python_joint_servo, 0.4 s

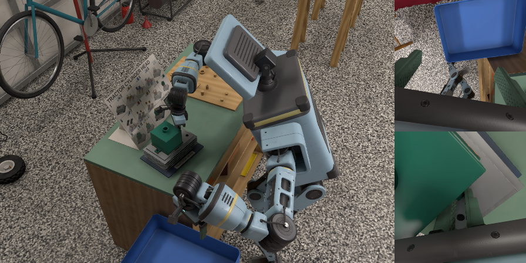R joints 118 29 -97 106 88 -78 59, 481 -78 101, 8 9 -99, 31 -95 -7, 15. L joints 96 87 -46 106 97 -115 65, 374 512 258, 0 0 -100, 70 -72 0, 110. Torso joints 424. Base. Camera 277 1221 1399, 6 -71 -70, -100 -5 -4
right.servo_j([2.059, 0.507, -1.695, 1.843, 1.539, -1.355, 1.024])
right.gripper.move(0.015)
left.servo_j([1.681, 1.511, -0.800, 1.859, 1.687, -2.006, 1.139])
left.gripper.move(0.110)
torso.move(0.424)
base.move(0.000, 0.000, 0.000)

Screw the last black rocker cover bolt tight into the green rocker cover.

right.servo_j([2.046, 0.512, -1.694, 1.833, 1.533, -1.348, 0.221])
right.gripper.move(0.023)
left.servo_j([1.673, 1.512, -0.807, 1.860, 1.684, -1.996, 1.138])
torso.move(0.426)
